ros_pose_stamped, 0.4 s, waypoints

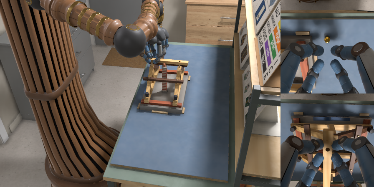R 471 -15 230, 0 0 -100, 69 72 -1, 27, tips 0 -23 178, 24 3 177, 2 24 178, -23 -1 178. L 451 214 106, 0 0 -100, -71 71 0, 28, tips 0 24 179, 24 0 179, 0 -23 179, -24 0 179. Base. Camera 759 -1334 1052, -21 76 -61, 97 22 -5
right_pose: {position: {x: 0.4714, y: -0.0146, z: 0.2297}, orientation: {x: -0.373, y: -0.928, z: 0.003, w: 0.001}}
right_gripper: {position: 0.0268}
right_thumb: {thumb_x: 0.0000, thumb_y: -0.0228, thumb_z: 0.1782}
right_index: {index_x: 0.0236, index_y: 0.0025, index_z: 0.1775}
right_middle: {middle_x: 0.0016, middle_y: 0.0236, middle_z: 0.1779}
right_ring: {ring_x: -0.0230, ring_y: -0.0010, ring_z: 0.1781}
left_pose: {position: {x: 0.4509, y: 0.2135, z: 0.1064}, orientation: {x: -0.384, y: 0.923, z: -0.001, w: 0.000}}
left_gripper: {position: 0.0277}
left_thumb: {thumb_x: 0.0000, thumb_y: 0.0240, thumb_z: 0.1788}
left_index: {index_x: 0.0235, index_y: 0.0000, index_z: 0.1785}
left_middle: {middle_x: 0.0002, middle_y: -0.0233, middle_z: 0.1790}
left_ring: {ring_x: -0.0238, ring_y: 0.0002, ring_z: 0.1788}
base: {forward: 0.0000, left: 0.0000, turn_left: 0.000}

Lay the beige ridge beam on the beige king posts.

right_pose: {position: {x: 0.4698, y: 0.0015, z: 0.2217}, orientation: {x: -0.373, y: -0.928, z: 0.003, w: 0.001}}
right_gripper: {position: 0.0116}
right_thumb: {thumb_x: 0.0010, thumb_y: -0.0169, thumb_z: 0.1753}
right_index: {index_x: 0.0177, index_y: -0.0044, index_z: 0.1746}
right_middle: {middle_x: -0.0051, middle_y: 0.0184, middle_z: 0.1756}
right_ring: {ring_x: -0.0158, ring_y: 0.0049, ring_z: 0.1748}
left_gripper: {position: 0.0281}
left_thumb: {thumb_x: 0.0000, thumb_y: 0.0233, thumb_z: 0.1784}
left_index: {index_x: 0.0239, index_y: 0.0000, index_z: 0.1787}
left_middle: {middle_x: 0.0002, middle_y: -0.0237, middle_z: 0.1792}
left_ring: {ring_x: -0.0241, ring_y: 0.0002, ring_z: 0.1790}
base: {forward: 0.0002, left: 0.0002, turn_left: 0.000}
